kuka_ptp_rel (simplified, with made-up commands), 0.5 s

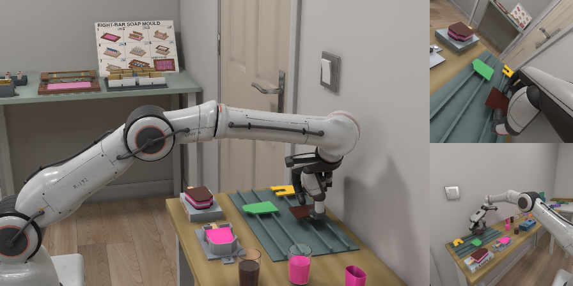R joints 5 49 49 7 101 -134, 761 73 908, 8 2 -100, -2 100 2, 30, tips 23 31 157, 23 101 157, 9 64 91, -14 59 82, -31 59 74. Torso joints 395. Base. Camera 247 -1126 1538, 21 92 -33, 98 -22 0

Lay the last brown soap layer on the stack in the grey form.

PTP_REL {A1 1.28, A2 -19.33, A3 28.08, A4 11.26, A5 -23.59, A6 18.08}
GRIP(15.0)
SET_middle({middle_x 0.0, middle_y 0.4, middle_z -1.2})
SET_ring({ring_x 0.1, ring_y 1.4, ring_z -2.4})
SET_little({little_x -0.3, little_y 0.5, little_z -1.1})
